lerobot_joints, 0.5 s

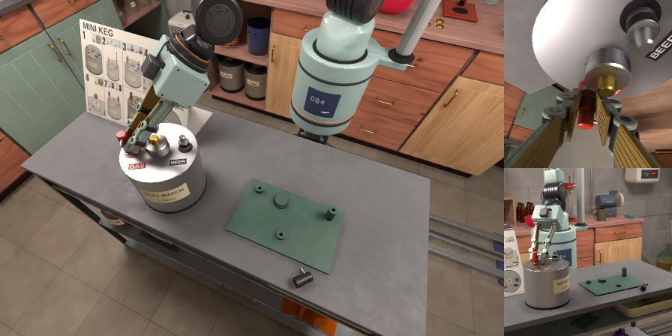R joints 22 31 133 30 -30 -11, 706 -366 215, 51 -48 -72, 69 73 1, 25. Torso joints 153. Camera 960 50 671, -53 -22 -82, -40 92 1
{"j1.pos": 22.2, "j2.pos": 30.7, "j3.pos": 133.3, "j4.pos": 30.1, "j5.pos": -29.7, "j6.pos": -11.0, "grip.pos": 14, "t1.pos": 152.7}

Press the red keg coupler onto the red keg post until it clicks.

{"j1.pos": 22.2, "j2.pos": 30.6, "j3.pos": 133.1, "j4.pos": 30.8, "j5.pos": -29.0, "j6.pos": -11.8, "grip.pos": 22, "t1.pos": 152.9}
